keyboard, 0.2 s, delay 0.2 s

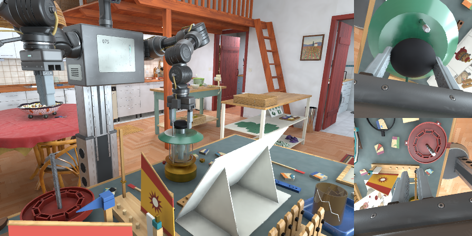R -325 89 547, 0 100 0, -83 0 56, 15. L 15 253 906, 0 100 0, 84 0 -55, 75. Base. Camera 490, 0 24 97, 100 0 0

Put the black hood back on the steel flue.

L> z14
